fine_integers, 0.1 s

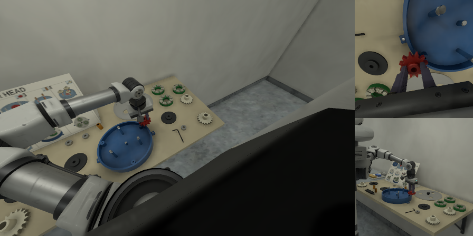R 665 -58 96, 13 0 -99, -1 100 0, 29. Base. Camera 236 -35 603, 54 -29 -79, -47 -88 0
66454,-5812,9594,-155,30126,-41,2871,0,0,0

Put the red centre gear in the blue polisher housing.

64032,-789,9594,-210,30154,-2,0,5,0,1
